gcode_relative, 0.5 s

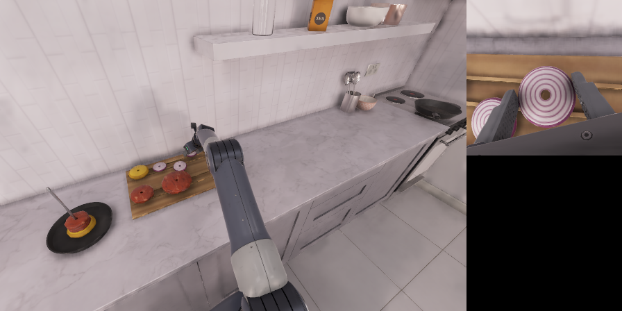R 842 -58 67, 60 21 -77, 34 -94 0, 63. Base. Camera 18 114 701, 69 -36 -63, -46 -89 0

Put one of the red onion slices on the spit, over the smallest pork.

G91 G1 X-2.1 Y7.2 Z22.7 A0.0 B0.0 C1.0 S60.6
